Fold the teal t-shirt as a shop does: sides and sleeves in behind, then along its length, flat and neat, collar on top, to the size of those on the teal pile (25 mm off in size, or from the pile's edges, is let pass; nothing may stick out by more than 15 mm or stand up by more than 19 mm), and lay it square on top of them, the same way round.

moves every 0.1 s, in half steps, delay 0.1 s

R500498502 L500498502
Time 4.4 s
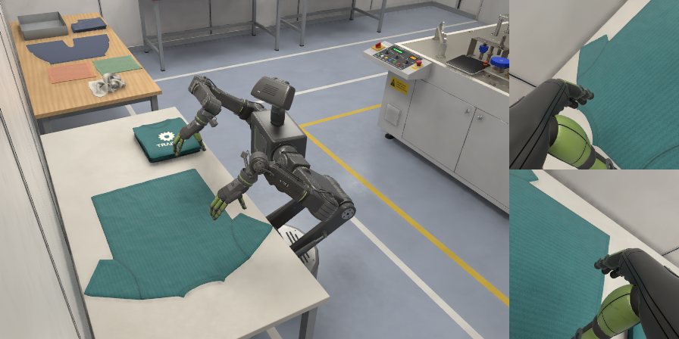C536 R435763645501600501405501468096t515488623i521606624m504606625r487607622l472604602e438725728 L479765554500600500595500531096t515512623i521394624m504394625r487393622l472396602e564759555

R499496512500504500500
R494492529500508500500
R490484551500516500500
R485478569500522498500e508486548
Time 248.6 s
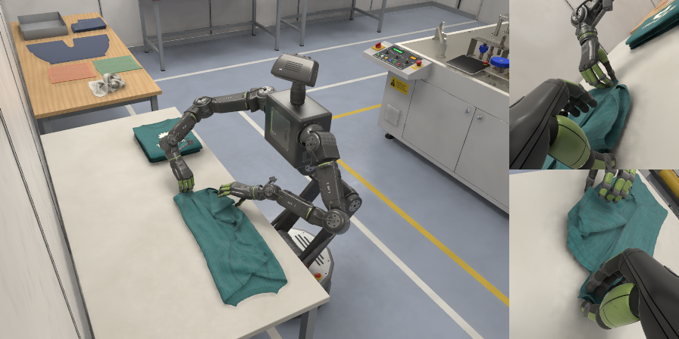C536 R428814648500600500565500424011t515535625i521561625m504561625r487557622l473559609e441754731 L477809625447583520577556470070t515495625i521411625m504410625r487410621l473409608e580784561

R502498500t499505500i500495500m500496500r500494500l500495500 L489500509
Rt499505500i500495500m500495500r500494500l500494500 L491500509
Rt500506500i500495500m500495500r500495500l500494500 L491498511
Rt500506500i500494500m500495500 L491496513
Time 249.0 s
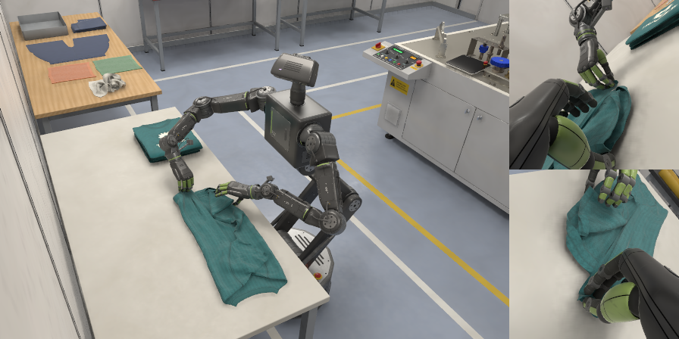C536 R428814648500600500565500424001t515540625i521556626m504556625r487550622l472553610e441754730 L475809627447583520577556470070t515496624i521411625m504410625r487410621l473409608e578785562

Rt500507499i500493499m500495500 L493496511
Rt500503499i500491498m500494500 L495494508t500500501
Ri499495498m500494499 L496492506
R502500500t501513496i499492497m500498498 L496490502
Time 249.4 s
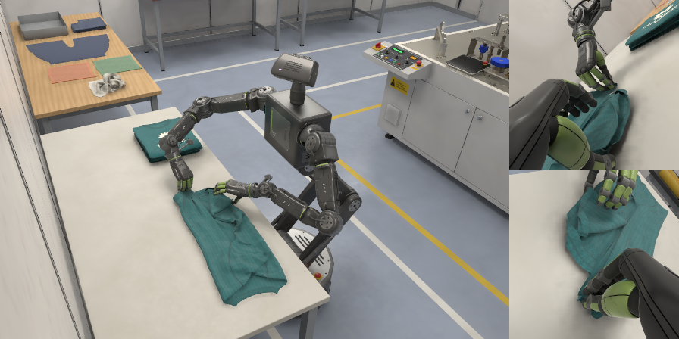C536 R428814648500600500565500424000t515540626i522554627m504552626r487547622l472549609e441754730 L473809629447583520577556470071t515496624i521411625m504410625r487410621l473409608e575787563

Rt502523493i498490496m500497497 L496488500
Rt503531489i498486494m501495496 L496488500
Rt504531488 L496486500
R502498502t505529489 L496486500
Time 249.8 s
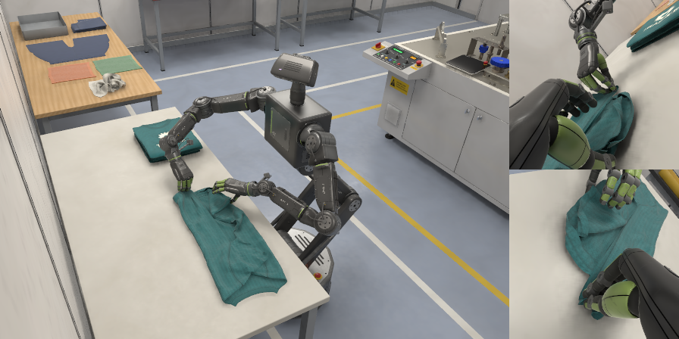C536 R428815648500600500565500424000t512541626i521549625m504551625r487547622l472549609e441754730 L472807629447583520577556470070t515496625i521411625m504410625r487410621l473409608e573787562

hold
L500496500
hold
hold
hold
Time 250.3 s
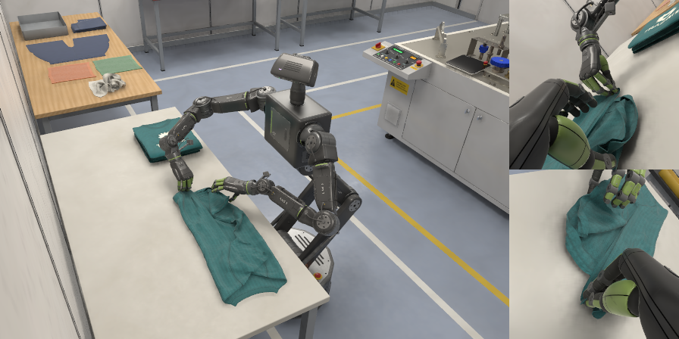C536 R428814648500600500565500424000t512543625i520550625m505553626r487547622l472549609e441754731 L471805629447583520577556470070t515496625i521411625m504410625r487410621l473409608e572786562

hold
hold
L502500500
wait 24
L500500502t500497500i500505500m500505500r500505500l500507501
L500502502500502500500
Lt500497500i500505500m500505500r500505500l500506500
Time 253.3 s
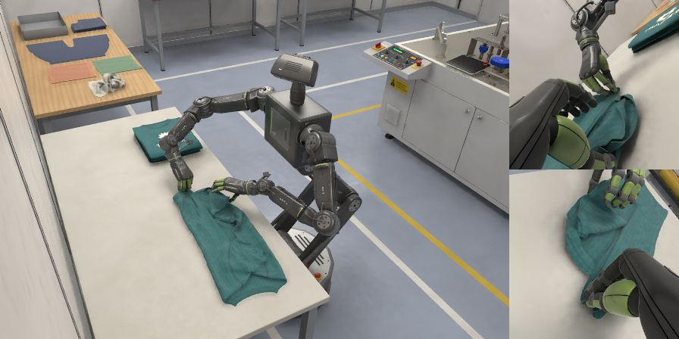C536 R428814648500600500565500424000t512543625i520550625m505553626r487547622l472549609e441754731 L471806629447583520577556470069t515495625i521412625m504412625r487411621l473411609e572787562

L502500500t500497500i500505500m500505500r500505500l500504500
L502502500t500497500i500505500m500505500r500505500l500504500
Lt500497500i500505500m500505500r500505500l500505500
L502502500t500497500i500505500m500505500r500505500l500504500
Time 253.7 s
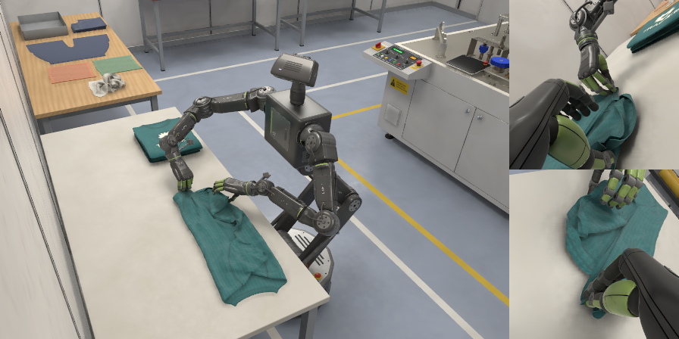C536 R428814648500600500565500424000t512543625i520550625m505553626r487547622l472549609e441754731 L471807629447583520577556470058t515492625i521419625m504418625r487418621l473418609e572786562

L502502500t500496500i500505500m500505500r500505500l500505500
L502502500t500496500i500505500m500505500r500505500l500505500
L504502500t500496500i500505500m500505500r500505500l500505500
L504502500t500495500i500505500m500505500r500505500l500505500
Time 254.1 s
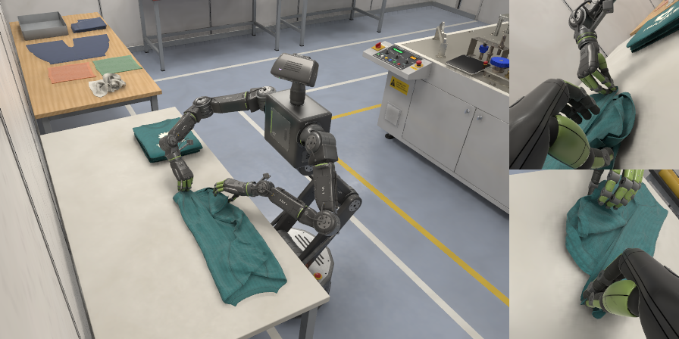C536 R428814648500600500565500424000t512543625i520550625m505553626r487547622l472549609e441754731 L471807628448583521577556470048t515487625i521425625m504425625r487425621l473425609e573786562

L504500500t500495500i500505500m500505500r500505500l500505500
L504500498t500494500i500505500m500505500r500505500l500505500
L506502498t500494500i500505500m500505500r500505500l500505500
Lt500494500i500505500m500505500r500505500l500505500
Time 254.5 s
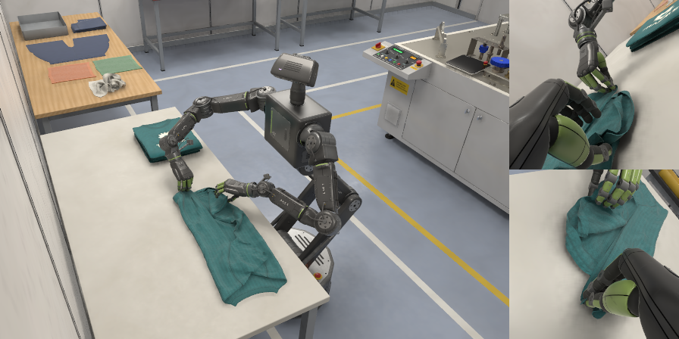C536 R428814648500600500565500424000t512543625i520550625m505553626r487547622l472549609e441754731 L471808628447583520577556470035t515482625i521432625m504431625r487431621l472431609e574786562

L506502500t500494500i500505500m500505500r500505500l500505500
Lt500494500i500505500m500505500r500505500l500505500
L506500500t500494500i500505500m500505500r500505500l500505500
R502494500 L506500500t500494500i500506500m500505500r500505500l500505500
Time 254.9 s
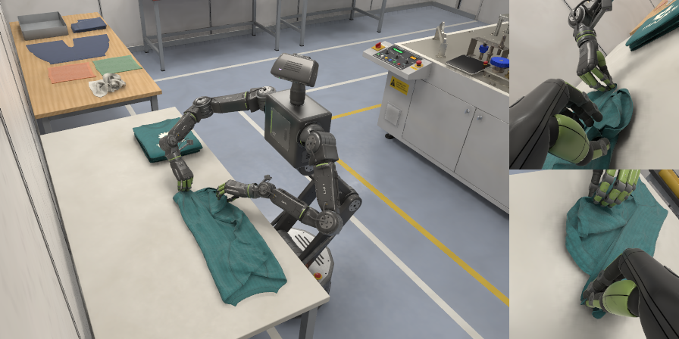C536 R428814648500600500565500424000t512543625i520550625m505553626r487547622l472549609e441754731 L472809628447583520577556470022t515474625i521438626m504437625r487437621l472438609e575786562

R502490498 L504500500t500494500i500506500m500505500r500505500l500505500
R502486498 L504500500t500494500i500506500m500505500r500505500l500505500
R504486498 L504500500t500494500i500506500m500505500r500505500l500506500
R504486498 L504500500t500493499i500506499m500505500r500505500l500506500
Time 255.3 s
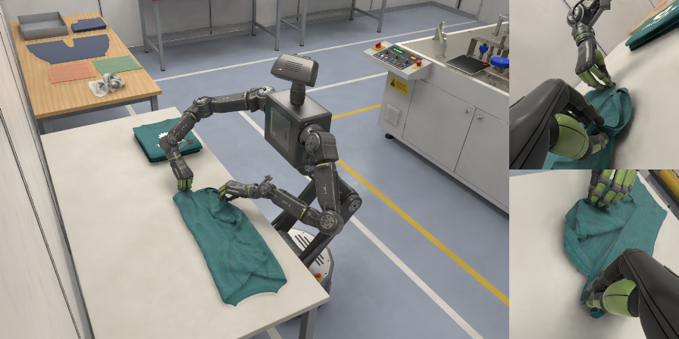C536 R428813648500600500565500424000t512543625i520550625m505553626r487547622l472549609e441753730 L473809627447583521577556470008t515467625i521445626m504444625r487444622l472444609e576786562

R502486498 L504500500t499493500i500507499m500505500r500505500l501505500
R502486498 Lt499493499m500506499r500505500
R504486498 Lt500495499i500504499m500504499r500505500
R504486498 L502498500t500488497i499506498m500505498
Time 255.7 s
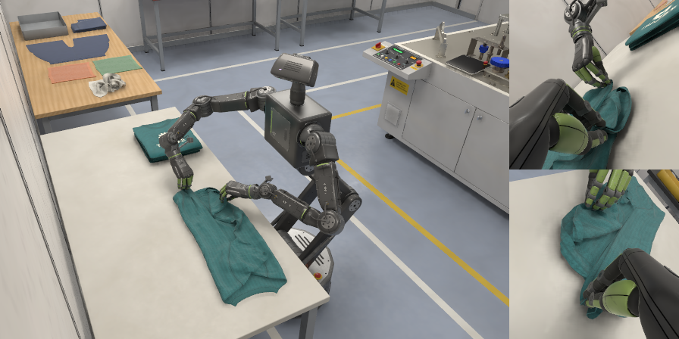C536 R428810647500600500565500424000t512543625i520550625m505553626r487547622l472549609e441752730 L473809627447583521577556470001t515464626i521449626m504448627r487450622l473450610e576786562

R502486500 Lt501481494i499509496m501506497
R502486500 Lt502477491i499512495m501507496
R504488498 Lm501508496
R504492498
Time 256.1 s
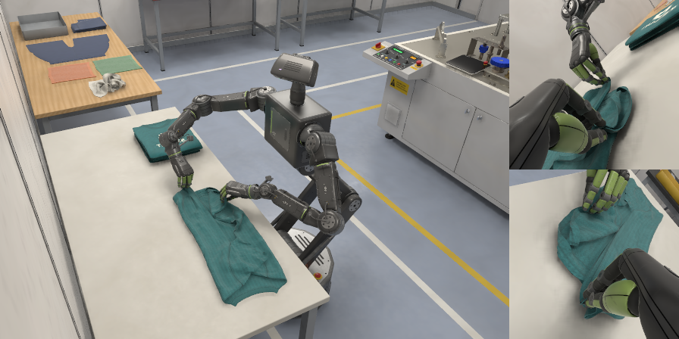C536 R429808647500600500565500424000t512543625i520550625m505553626r487547622l472549609e441751730 L474809627447583521577556470000t516463626i522449626m504448627r487453622l473451609e576786562

R502496500 Lt501478492
Li496512495
hold
hold
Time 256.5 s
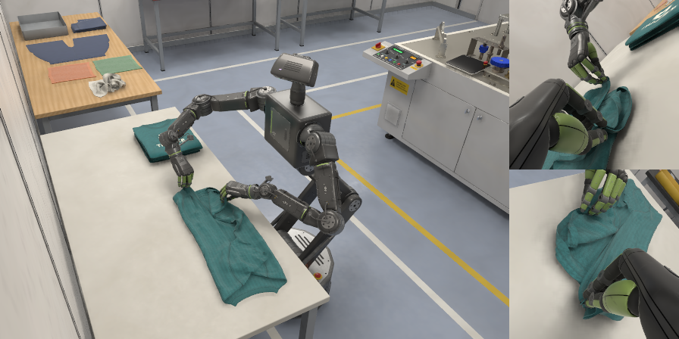C536 R429807646500600500565500424000t512543625i520550625m505553626r487547622l472549609e441751730 L474809627447583521577556470000t516463625i523449626m504448627r487453622l473451609e576786562

Li499513495
R500496500 L502496502
R498488498498500502500 L500490506500502496500
R493480492496498504500 L501482508498504494500
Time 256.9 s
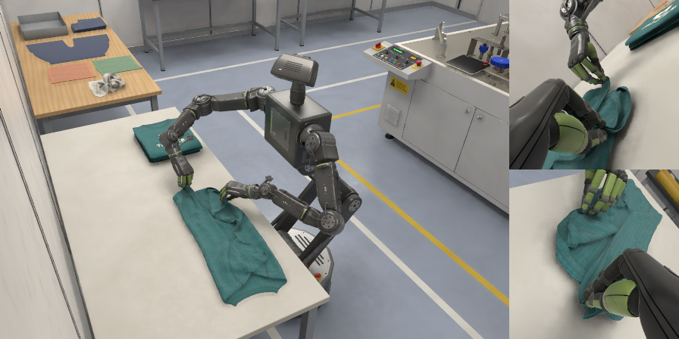C536 R429807646500600500565500424000t512543625i520550625m505553626r487547622l472549609e441751730 L474809627447583521577556470000t516463626i522450626m504448626r487453622l473451609e576786562

R489472487497496508500 L501474514495506492500e462474479
R487466481497496508500 L501468518495508488500e454470477
R484464477497496508500 L502462520495508488500e453476484
R484464477497496508500 L504462522495508488500e453480488
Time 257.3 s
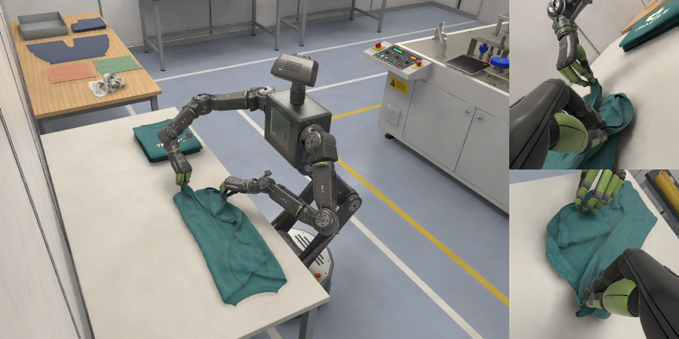C536 R426802643496600498567501426000t512543625i520550625m505553626r487547622l472549609e440748728 L474805630454586520579550465000t516463626i522450626m504448626r487453622l473451609e569781558

R486466477497498508500 L504464524495508488500e451480490
R486464477495498508500 L504464524495510490500
R486466477495498508500 L504462528493510488500
R486468475495500510500 L504462530493510488500
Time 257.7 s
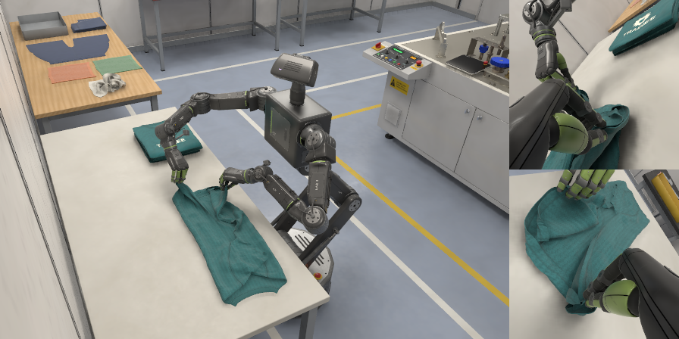C536 R422794638490599494569503427000t512544625i520550625m505553626r487547622l472549609e439745724 L474797634462591520580542458000t516464626i522450626m504448626r487453622l473451609e559777556

R486468475495500510500 L502462532493512488500
R486468475495500510500 L504462532493512488500
R486468475495500508500 L506462530493510488500
R488470473495500508500 L508462529493510490500
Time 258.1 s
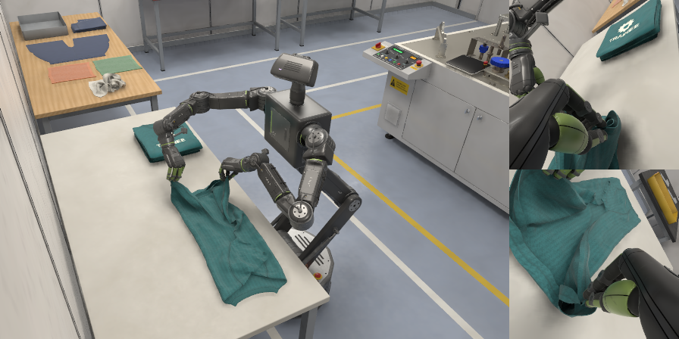C536 R419788632482598491568505427000t512544625i520550625m505553626r487547622l472549609e439741720 L475789640472595517580533450000t516464626i522450626m504448626r487453622l473451609e545772556

R488470473495500510500 L508462525493510490500
R488468471495500510500 L510462521493510490500
R490468471497500508500 L511464517493510490500
R492468471497502508500 L515466511493510490500
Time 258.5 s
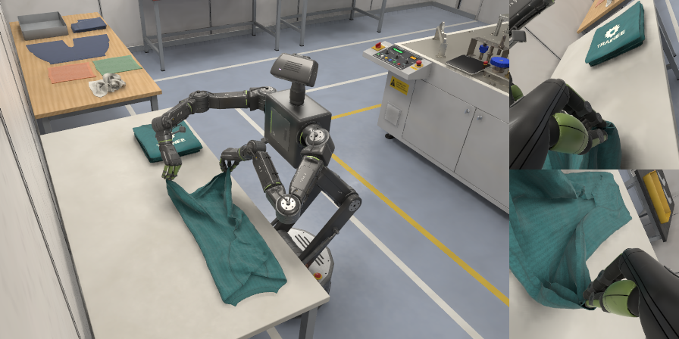C536 R415781625476596487568507427000t512544625i520550625m505553626r487547622l472549609e439738715 L477782646481597514578524442000t516464626i522450626m504449626r487453622l473451609e533765558

R494468470495502508500 L517466507495512492500
R494468470494502506500 L518466505496512494500
R494468468496502506500 L518466505496512496500
R496468468496502506500 L518468503494512496500
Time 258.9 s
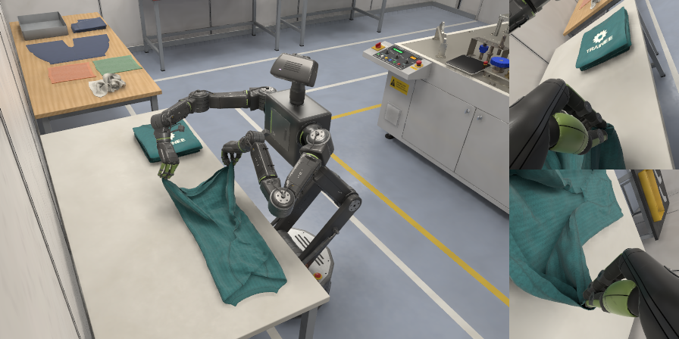C536 R413775618471594484567508426000t512544625i520550625m505553626r487547622l472549609e439735709 L480775647488599511574517435000t516464626i522450626m504449626r487453622l473451609e527758559

R498468468494502506500 L518470501494512494500
R498468468494502506500 L520468498496512494500
R498470468496502506500 L520468498496510496500
R498470468496502506500 L522470496496510496500
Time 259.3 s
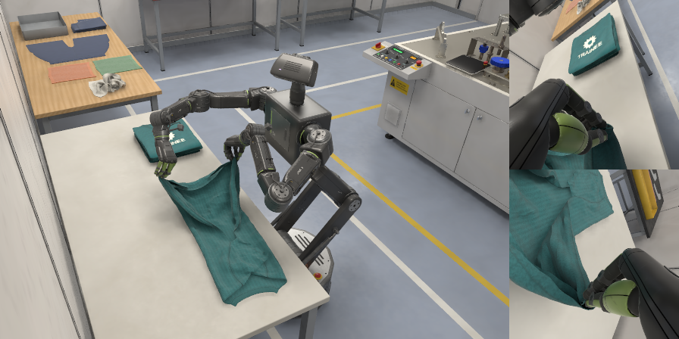C536 R412768611467592482565509425000t512544625i520550625m505553626r487547622l472549609e441731703 L484768647492599508568511428000t516464626i522450625m504449626r487453622l473451609e525752559

R498468468496502506500 L524472494496512494500
R500470470496502506500 L521474492496510494500
R500476476496502504500 L518478495496508496500
R501484484 L514484497498506498500
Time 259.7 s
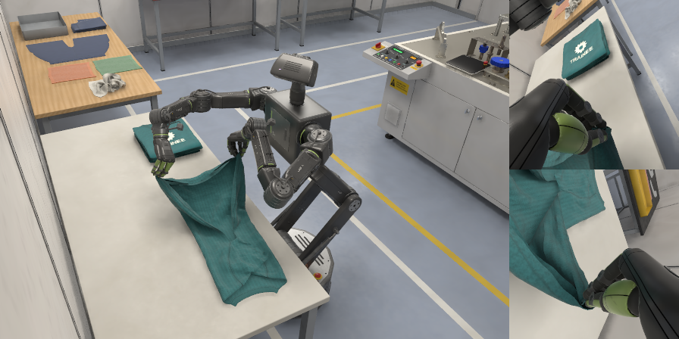C536 R411762603462591480564510424000t512544625i520550625m505553626r487547622l472549609e443728696 L488762645496600506563507423000t516464626i522450625m504449626r487453622l473451609e524747558

R501492492498500502500 L508490499
hold
hold
R500498504
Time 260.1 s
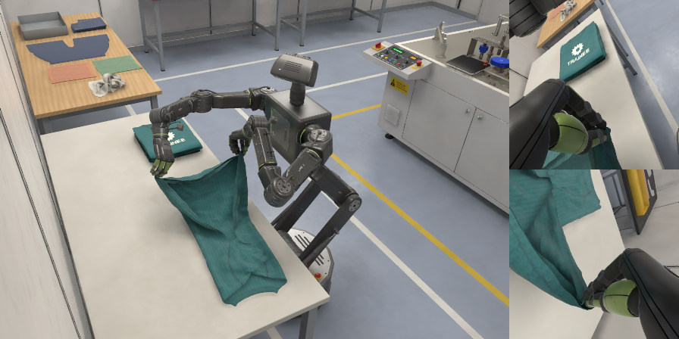C536 R410760600461590479563510423000t512544625i520550625m505553626r487547622l472549609e444727693 L490760645497600505561506421000t516464626i522450625m504449626r487453622l473451609e525745557

hold
hold
hold
hold
R499498510498500498500 L499498508496500498500
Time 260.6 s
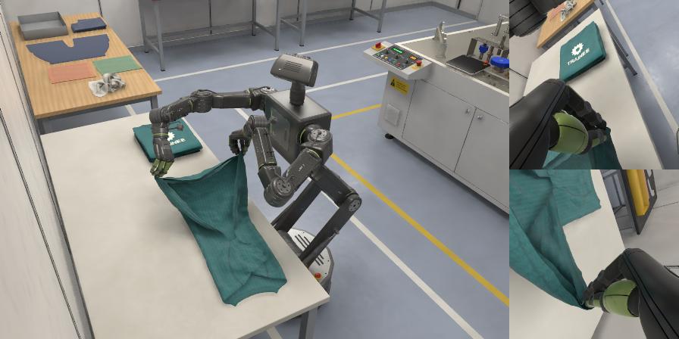C536 R410760601461590479563510423000t512544625i520550625m505553626r487547622l472549609e444727693 L490760645497600505561506421000t516464626i522450625m504449626r487453622l473451609e525745557

R495500516496500498500 L495500516492500497500
R490502527494498498500 L490502527488500495500
R488504531492496497500 L486504531485500493500
R487506535490498495500 L484506531485500491500
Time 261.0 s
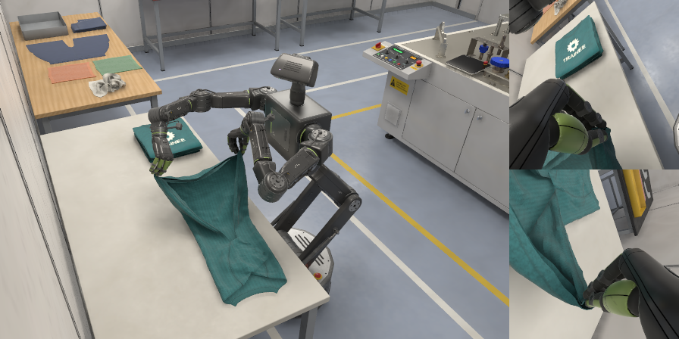C536 R409761604463590476564506424000t512544625i520550625m505553626r487547622l472549609e442728697 L488761648500600498561498421000t516464626i522450625m504449626r487453622l473451609e519743561

R488508533490498497500 L486508531487500493500
R490510533490498497500 L486508529487500493500
R492510533492498497500 L486510527487500493500
R492510533492498497500 L484510527487500493500
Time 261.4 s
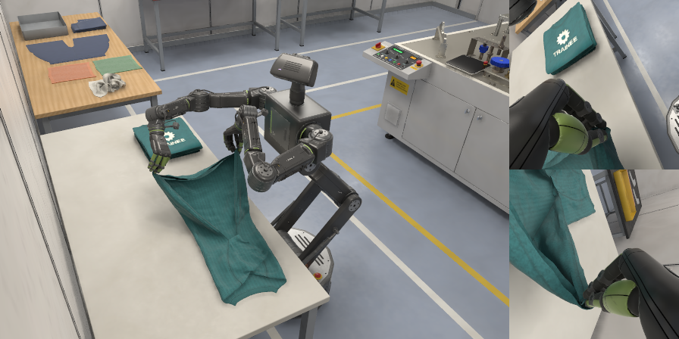C536 R406763611466589468565498424000t512544625i520550625m505553626r487547622l472549609e440733706 L485763654507599488560486422000t516464626i522450625m504449626r487453622l473451609e510738570

R492510531492498497500 L486510525488502495500
R492514531494498494500 L486512523490502497500
R494514529495498492500 L484514523494502496500
R496514528495498492500 L484516521494502496500
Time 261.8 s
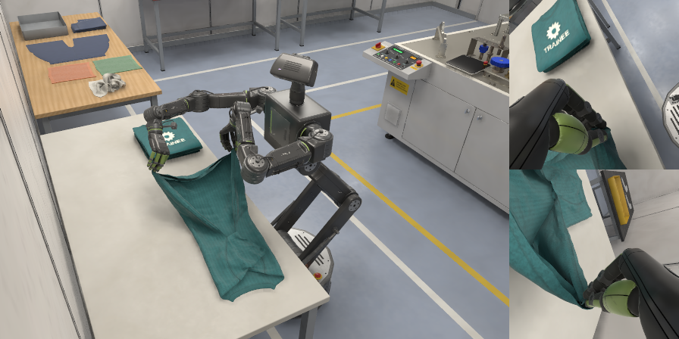C536 R404766618470588463566491426000t512544625i520550625m505553626r487547622l472549609e439737713 L481766659511597479559477422000t516464626i522451625m504449626r487453622l473451609e503735578

R498516528496498494500 L483516517494502496500
R500518528498498494500 L483518517494502496500
R500516528498498494500 L483518517496502496500
R500518528496498494500 L483518515496502496500
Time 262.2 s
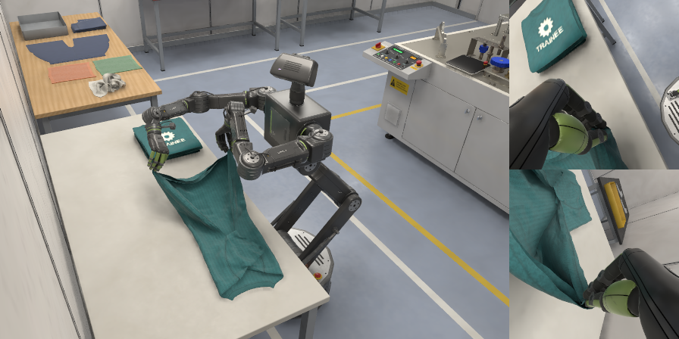C536 R403770624475588460567486427000t512544625i520550625m505553626r487547622l472549609e439741718 L477771663514596475557471423000t516464626i522451625m504449626r487453622l473451609e499736584

R500518526496498494500 L483520515496502498500
R502520526498498494500 L483520515496502498500
R502518524498498494500 L485518513496502498500
R504514520498498494500 L489514511496502498500
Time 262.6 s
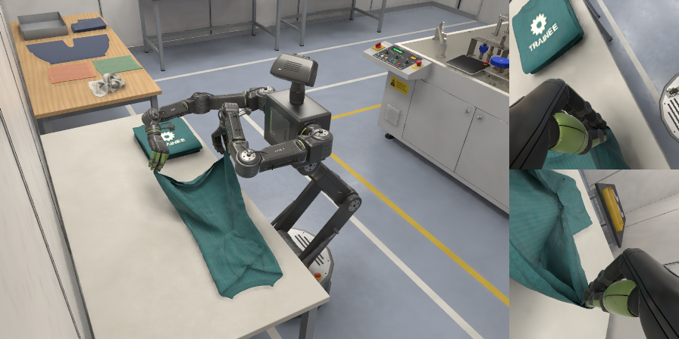C536 R402775630480588457567481428000t512544625i520550625m505553626r487547622l472549609e439745723 L472775666515595471555468423000t516464626i522451625m504449626r487453622l473451609e497737589

R503510514 L492510507496502498500
R504504506498500498500 L496504502
R504500502 L500500500
hold
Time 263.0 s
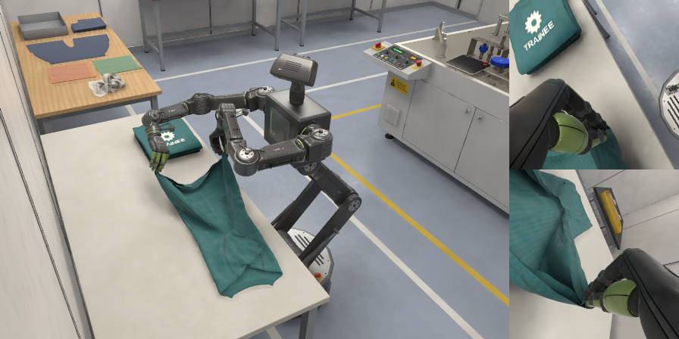C536 R402777632482588456567478429000t512544625i520550625m505553626r487547622l472549609e440747725 L470778668516594469554465423000t516464626i522451625m504449626r487453622l473451609e495738592

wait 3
R504496498
L504496498
R504496498
hold
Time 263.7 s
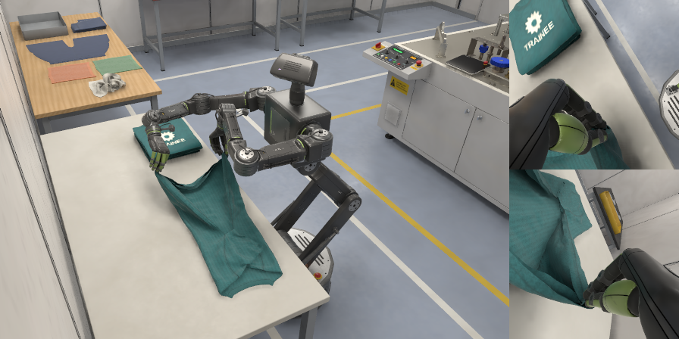C536 R402777632482588456567478429000t512544625i520550625m505553626r487547622l472549609e440747725 L470778667516594469554465423000t516464626i522451625m504449626r487453622l473451609e495738592

hold
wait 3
R500506498
R494518498
R490530499500502500500
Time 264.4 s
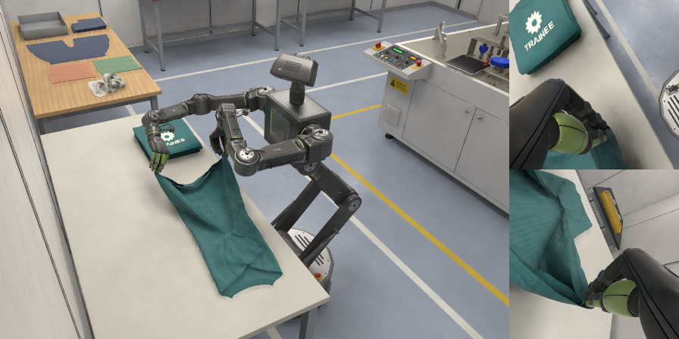C536 R402779632482588456567478429000t512544625i520550625m505553626r487547622l472549609e440748725 L470777667516594469554465423000t516464626i522451625m504449626r487453622l473451609e495738592

R488536499500504500500
R486540499
R486540499500504500500
R490542499500504498500
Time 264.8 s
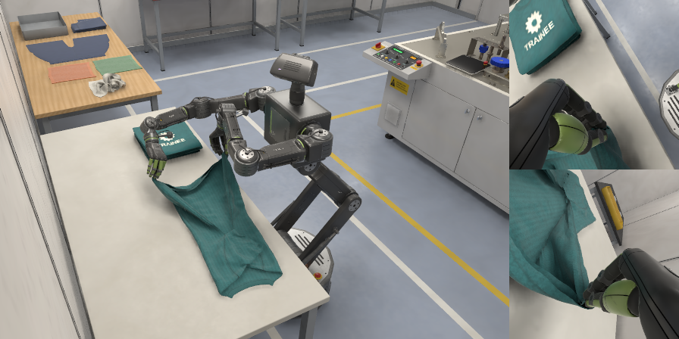C536 R398787632482588456566478428000t512544625i520550625m505553626r487547622l472549609e440751723 L470777667516594469554465423000t516464626i522451625m504449626r487453622l473451609e495738592

R490542501
R492542501496502498500
R494542500496504498500
R494544500496504496500
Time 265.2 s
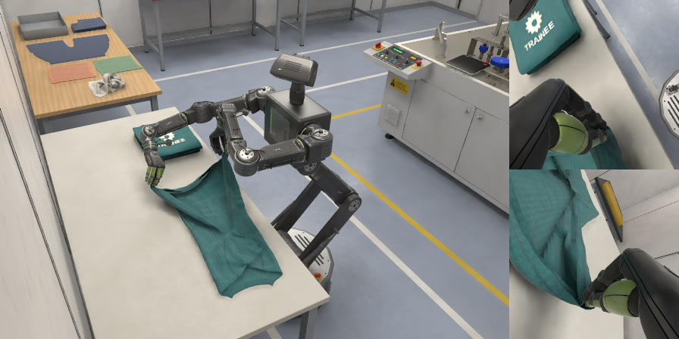C536 R396797632482587455564475427000t512544625i520550625m505553626r487547622l472549609e441755720 L470777667516594469554465423000t516464626i522451625m504449626r487453622l473451609e495738592

R494544500494502496500
R496544500494502496500
R496540502496502496500
R500534502496502496500
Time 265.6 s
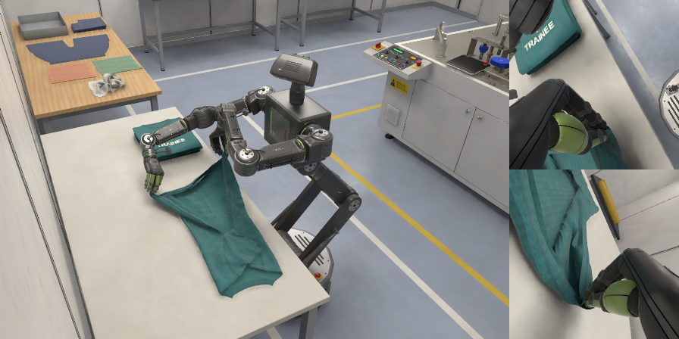C536 R394807632484586452561470427000t512544625i520550625m505553626r487547622l472549609e443760716 L470777667516594469554465423000t516464626i522451625m504449626r487453622l473451609e495738592

R502524500
R502510500
hold
hold
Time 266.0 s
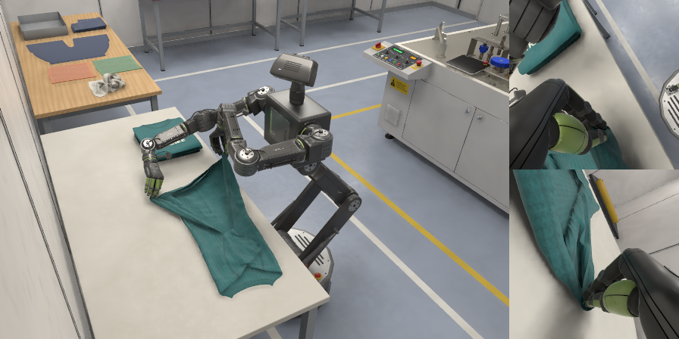C536 R394812632485585450560468427000t512544625i520550625m505553626r487547622l472549609e444763713 L470777667516594469554465423000t516464626i522451625m504449626r487453622l473451609e495738592

hold
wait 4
R504498500498500500500
R504496500t505520492i500492496m500494497r500503500l500503500
Rt504504498i501502500m500502499r500508500l499509500
